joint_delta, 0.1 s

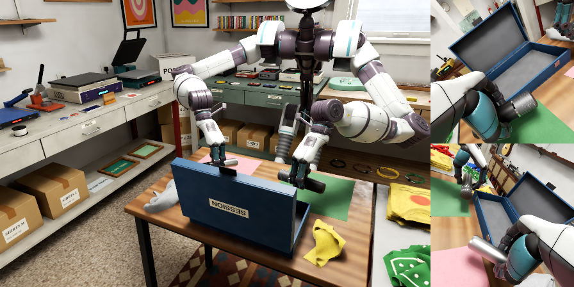R joints 85 50 -69 99 72 -54 0, 766 -169 913, 0 1 -100, 71 71 1, 29, tips 22 34 153, 30 83 154, 5 83 155. L joints 63 38 -41 109 34 -81 35, 743 155 906, 0 1 -100, -98 18 0, 38, tips 21 -28 153, 30 -85 154, 6 -86 154. Torso joints 474. Base. Camera 1655 294 1456, -80 -42 -42, -45 89 -2

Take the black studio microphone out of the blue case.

R482536501566416491646486t502517496i500489497m500493497 L473520509544488480537485t501481496i500512497m500507498 B500500500
